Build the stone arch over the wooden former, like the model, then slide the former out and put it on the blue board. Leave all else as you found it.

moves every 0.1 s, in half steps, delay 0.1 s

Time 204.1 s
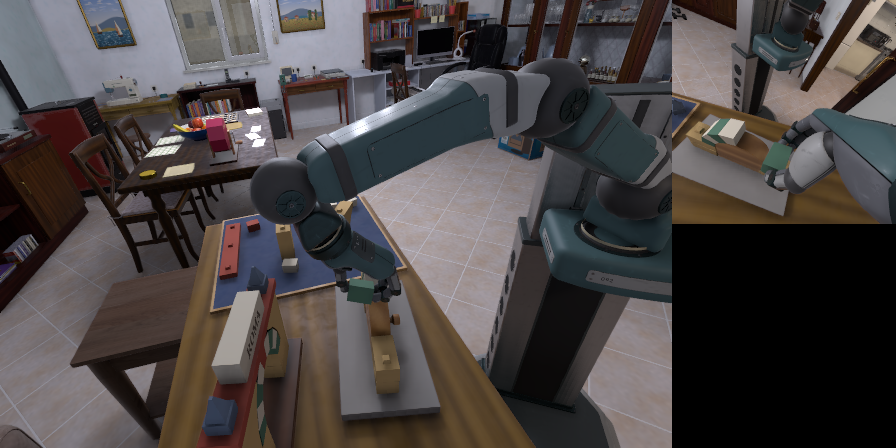C532 R501595348487595528598516492035t515521624i521571625m505571625e563528363

R532564476501484479500
R524566485501488484500
R513560494499492490500
R504552505
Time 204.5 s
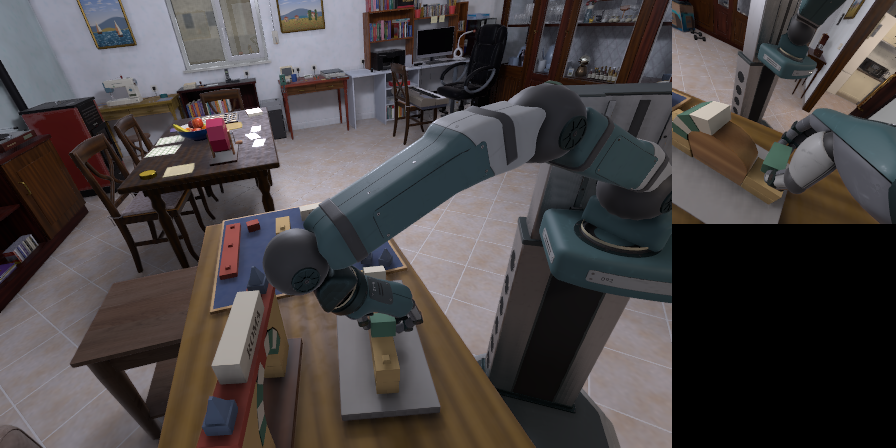C532 R508610343498596527600501504035t515521624i521571625m505571625e560536357

R499542513498500499500
R499532516498500499500
R499516509498500499500
R501504503t502514497
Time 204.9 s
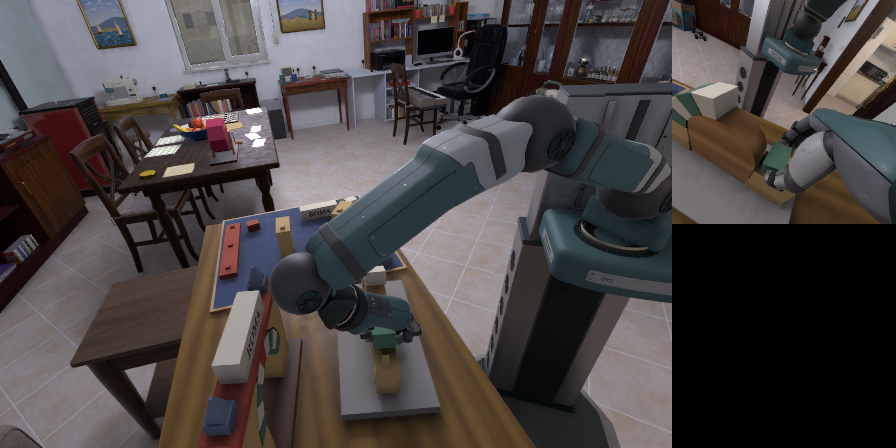C532 R508617345499597526600500504035t515521624i521571625m505571625e559538358

hold
hold
R498504503
R498508506499502502500
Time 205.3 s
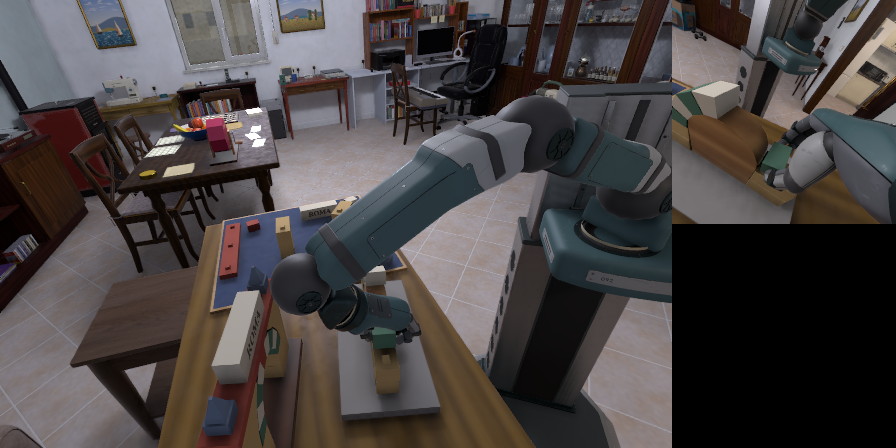C532 R508617345499597526600500504035t516521624i521571625m505571625e559538358

R498510506
R498508506
hold
hold
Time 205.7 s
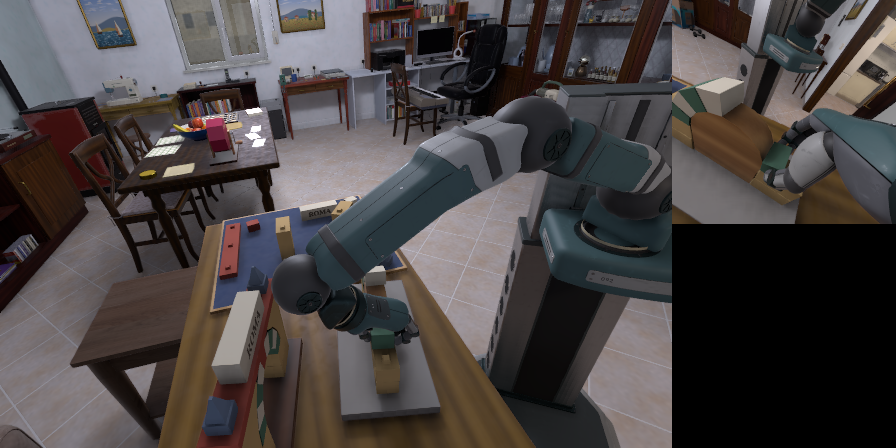C532 R508619347498597526600501503035t516521624i521571625m505571625e558538358

hold
Rt500507499i500495499m500497499
R500500500t500501500i500500501m500499500
Rt500498500i500502500m500502500
Rt500496500i500504500m500504500
Rt500494500i500507500m500508500
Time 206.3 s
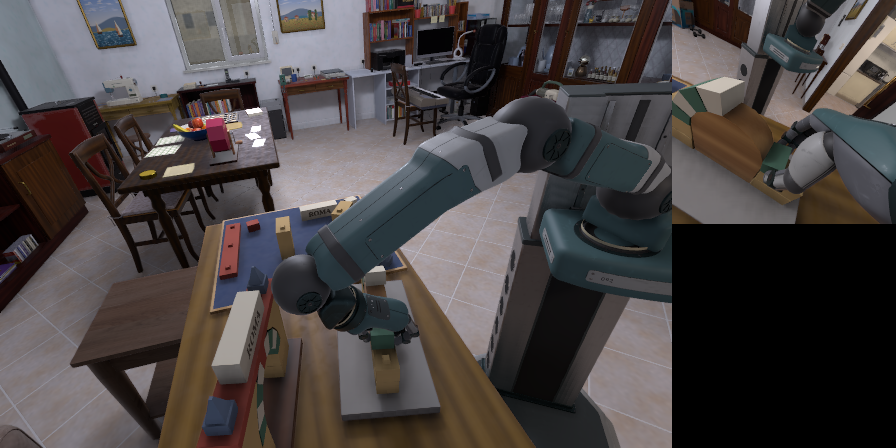C532 R508619347498597526600501503038t516519624i521572626m505572625e558538359

Rt500494500i500507500
Rt500497500
Ri500502500
R500492500
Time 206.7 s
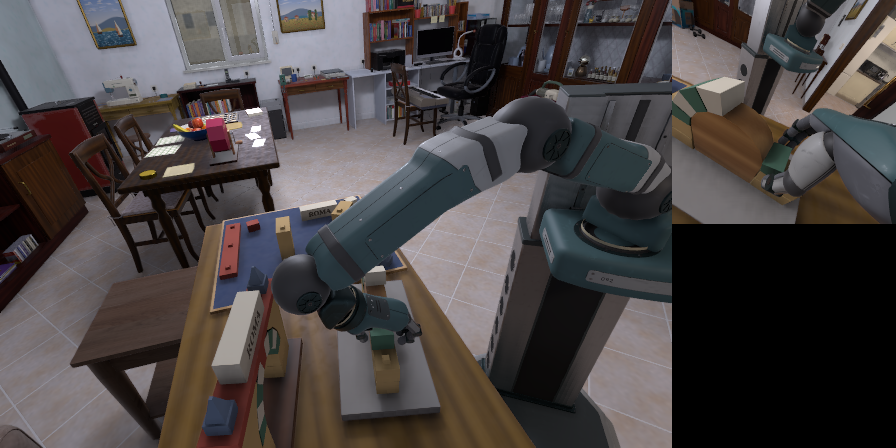C532 R508619347498597526600501503051t516514624i521579625m505579625e558538359

R502474501
R502454501
R500436500
R499420502
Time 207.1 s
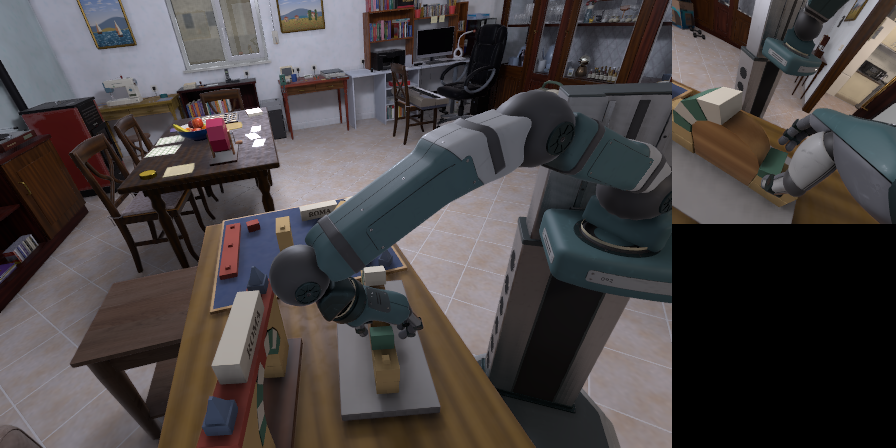C532 R508614347498597526600501503051t516514624i521580625m505580625e560536359

R498404503501504503500
R495404511503510509500
R489418521505518518500
R482442529505524522500
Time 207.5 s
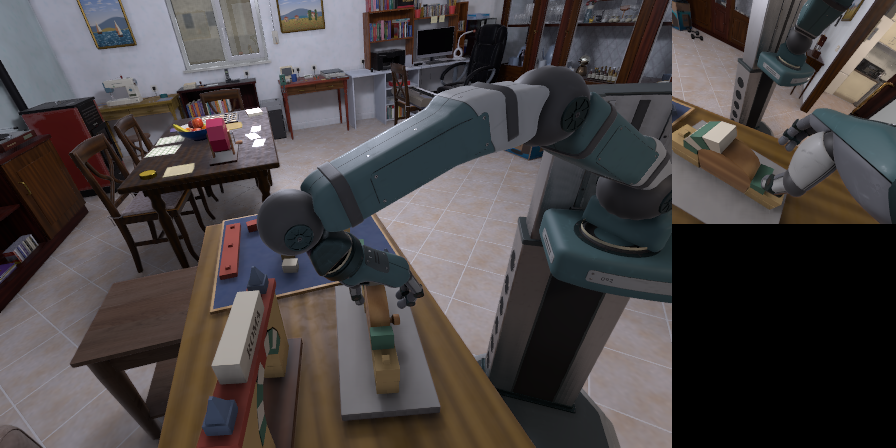C532 R507593349495596527600506498051t516514624i521580625m505580625e565527362

R481464530506528523500
R482480531505528525500
R482488531504528524500
R482494531504528524500
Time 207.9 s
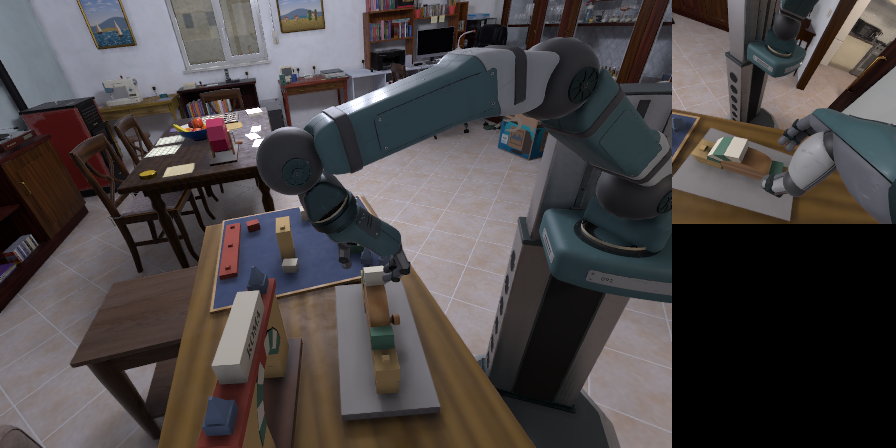C532 R502585356483593533594524478051t516514624i521580625m505580625e568521368

R482500529504528524500
R482504529504530524500
R482506531502530523500
R482510531502530523500
